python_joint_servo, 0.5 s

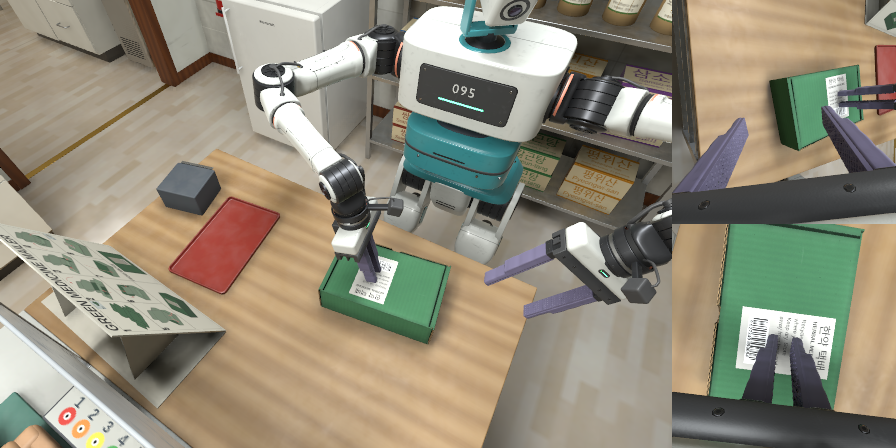R joints 95 23 -95 87 -76 75 -38, 485 -21 889, -4 25 -97, 99 16 0, 16. L joints 130 70 -123 107 -54 62 38, 467 237 1002, 22 -55 -81, 11 -81 58, 90. Torso joints 306. Base. Camera 904 176 1620, -52 -36 -77, -53 85 -4
right.servo_j([1.657, 0.404, -1.664, 1.511, -1.331, 1.307, -0.660])
right.gripper.move(0.016)
left.servo_j([2.268, 1.222, -2.149, 1.865, -0.934, 1.087, 0.661])
left.gripper.move(0.090)
torso.move(0.306)
base.move(0.000, 0.000, 0.000)

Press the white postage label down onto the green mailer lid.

right.servo_j([1.675, 0.405, -1.651, 1.509, -1.315, 1.331, -0.659])
right.gripper.move(0.056)
